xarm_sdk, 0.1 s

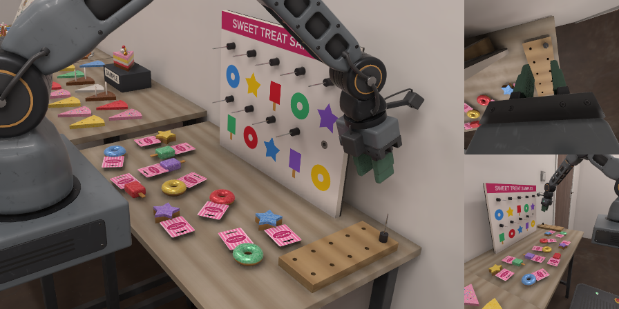R 607 -198 168, 30 -12 -95, -4 -99 11, 32. Camera -63 -700 571, 52 73 -43, 82 -57 3
arm.set_servo_cartesian([607.3, -197.8, 168.1, 173.4, -17.5, -0.3])
arm.set_gripper_position(285)

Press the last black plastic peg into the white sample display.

arm.set_servo_cartesian([622.7, -213.3, 144.4, 176.0, -9.0, -0.3])
